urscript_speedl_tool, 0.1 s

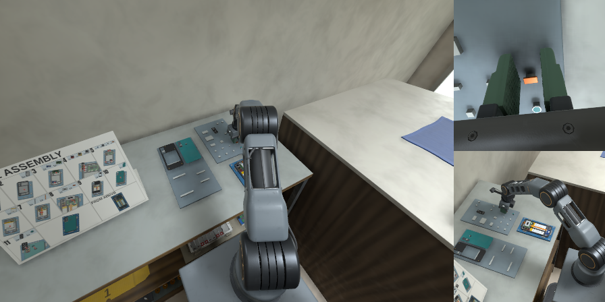R 47 660 704, -10 98 18, 88 0 48, 23. Base. Head -29 47. Camera 691, 0 73 68, 100 0 0

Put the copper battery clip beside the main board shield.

speedl(in_tool([0.000, 0.000, 0.000, 0.04, 0.02, 0.01]), a=5)
rq_move(192)
set_base([0.000, 0.000, 0.00])
set_head([0.00, 0.00])
